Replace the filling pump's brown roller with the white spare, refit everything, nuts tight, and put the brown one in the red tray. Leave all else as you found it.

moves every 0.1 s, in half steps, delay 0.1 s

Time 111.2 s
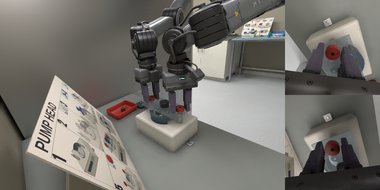C524 R501564382500600500588500547035e538492456 L523564356500600500400500490035e600486376

R498500502500384500500 L500500500500384500500
R500500500500384498500 L500500500500384500500
R500498500502384500500 L500502500500384500500
R500498498500384500500 L500502500500384500500
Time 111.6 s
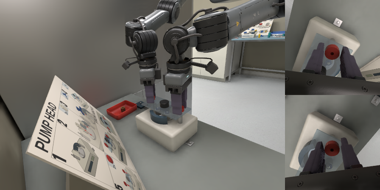C524 R501564382500600500508500600035e533483453 L523564356500600500455500411035e603493381

R500500500500384500500 L500500502500384500500
R500500500500384500500 L500500502498384500500
R500500500500384500500 L500500500498384500500
R500498498500384500484 L500500500500386500484
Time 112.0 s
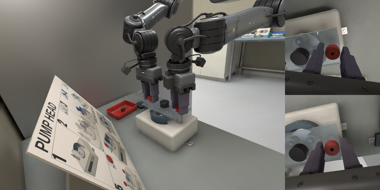C524 R501564382499600500428500569035e532477450 L523564356500600500541500409035e606500387

R500500500500384500500e502486490 L500500500500386500500
R500500500500392500500 L500500500500392500500
R500500502500434500500 L500500500500434500500
R500500502500484500500 L500500500498486500500
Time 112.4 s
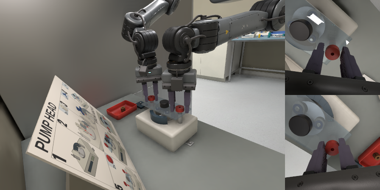C524 R501564381500600499400500491027e532473448 L523564356500600501596500472035e606502391

R500500500500546500500 L500500500498546500500
R500500500500594500492 L500500500500594500500
R500500500500614500500e498518512 L500500500500614500492
R500500500500618500500 L500500500500618500500
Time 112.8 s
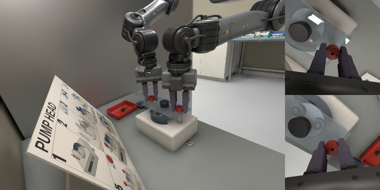C524 R501564381500600500401500516026e532474448 L523564356500600500585500448027e606502390

R500500500500618500500 L500500500500618500500
R500500500500616500500 L500502500500616500500e491476470
R500500500500616500500 L500502500500616500500
R500500500500616500500 L500502500500616500500
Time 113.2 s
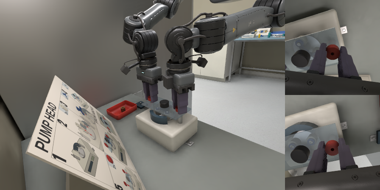C524 R501564381499600500450500587026e532478451 L523564356500600500513500401027e605498385

R500500500500618500500e508532515 L500502500500616500500
R500500500500618500500 L500502500500616500500
R500500500500616500500 L500502500500616500500
R500500500500616500500 L500502500500616500500
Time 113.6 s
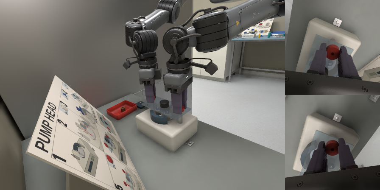C524 R501564381499600500526500596026e533485454 L523564356500600500440500420027e602490379

R500500500500616500500 L500502500498616500500
R500500500500616500500 L500502500498616500500
R500500500498616500500 L500502500500616500500
R500500500500616500500 L500502500500616500500
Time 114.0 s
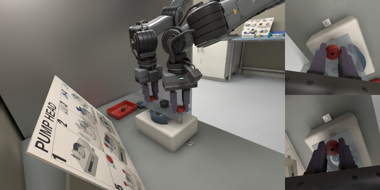C524 R501564381500600501591500541026e538492456 L523564356500600500400500496027e598482375

R500500500500616500500 L500502500500616500500
R500500500500616500500 L500502500500616500500
R500500500500616500500 L500502500500616500500
R500500500500616500510 L500502500500618500510
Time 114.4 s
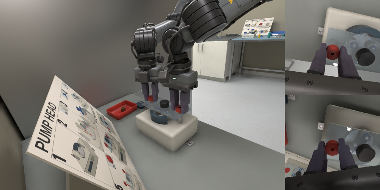C524 R501564381500600500584500445026e544499458 L523564356500600500443500582027e595477375

R500500500500616500509 L500502500500618500508
R500500500500608500500 L500502500500608500500
R500500500500568500500 L500502500500566500500
L498500500500524500500
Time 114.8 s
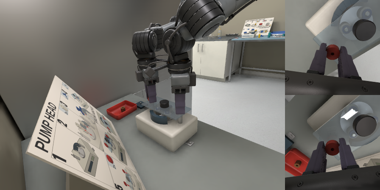C524 R501564382501600500512500401035e549501458 L523564356500600500525500597032e592473376

R500500500
hold
hold
hold
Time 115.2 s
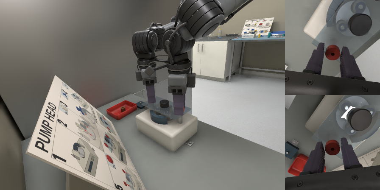C524 R501564382501600500503500400035e549501458 L523564355500600500535500593035e592472376

R500500500500450500500 L500500500500450500500e511516494
R500500500500402500500 L500500500500400500500
R500500500500386500500 L502500500500384500500
R500500500500384500500 L500500500500384500500
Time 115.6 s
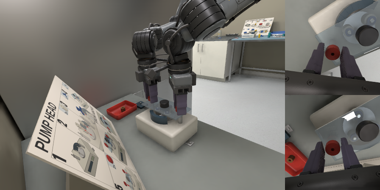C524 R501564382500600500548500412035e548501458 L523564356500600500488500599035e594475375

R498500502500384500500 L498500500500384500500
R498500502500384500500 L500500500500384500500
R500500500500384500500 L500500500500384500500
R502500498500384498500 L500500500500382500500
